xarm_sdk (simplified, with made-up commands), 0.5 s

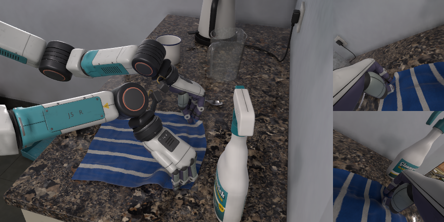R 744 29 15, 9 9 -99, 94 -35 6, 6, tips 15 37 122, 21 59 122, 4 59 122, -12 52 119, -28 57 107. L 735 249 17, 10 -8 -99, -87 -49 -4, 0, tips 15 -40 123, 21 -58 122, 4 -51 124, -12 -48 120, -28 -50 106. Camera 816 -489 574, -17 79 -59, 98 21 1
right.set_servo_cartesian([743.8, 29.0, 15.4, 176.7, -6.9, 70.1])
right.set_gripper_position(59)
right.move_thumb(15.0, 37.4, 121.5)
right.move_index(20.6, 58.9, 121.8)
right.move_middle(4.2, 58.8, 122.2)
right.move_ring(-12.4, 51.9, 119.4)
right.move_little(-28.0, 56.6, 107.4)
left.set_servo_cartesian([735.3, 249.3, 17.0, -177.4, -6.9, -60.9])
left.set_gripper_position(0)
left.move_thumb(15.0, -40.3, 123.2)
left.move_index(21.0, -58.3, 121.7)
left.move_middle(4.1, -51.1, 123.7)
left.move_ring(-12.4, -48.0, 119.9)
left.move_little(-28.1, -50.2, 106.0)

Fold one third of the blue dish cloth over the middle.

right.set_servo_cartesian([744.4, 29.0, 14.2, 176.8, -6.9, 70.0])
right.set_gripper_position(0)
right.move_thumb(15.1, 45.4, 122.3)
right.move_index(21.4, 57.8, 121.9)
right.move_middle(4.2, 50.2, 122.8)
right.move_ring(-12.4, 48.3, 119.3)
right.move_little(-27.5, 50.3, 106.0)
left.set_servo_cartesian([735.0, 250.2, 14.9, -177.6, -6.9, -60.8])
left.set_gripper_position(1)
left.move_thumb(15.0, -43.5, 122.3)
left.move_index(21.1, -55.9, 121.0)
left.move_middle(4.0, -49.0, 122.7)
left.move_ring(-12.5, -48.0, 119.9)
